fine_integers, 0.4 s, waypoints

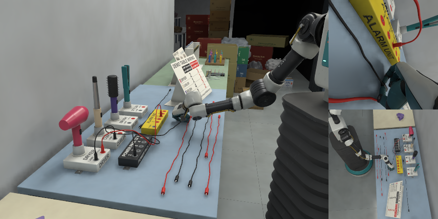R 395 -617 800, -35 -44 -83, 78 -63 1, 1, tips 17 34 106, 19 58 107, 6 43 68, -10 40 60, -21 40 55. Base. Camera 679 758 1379, -12 -93 -34, -99 13 0
39471,-61695,79982,25087,11976,-7643,124,1742,3433,10573,1859,5767,10695,650,4346,6767,-1006,4001,6036,-2133,3971,5493,0,0,0

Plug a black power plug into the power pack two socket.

39536,-61600,81813,24976,12179,-7618,5,1846,4734,9982,2075,4555,10110,650,4346,6467,-1006,4101,5736,-2152,4097,5190,-3,0,-6
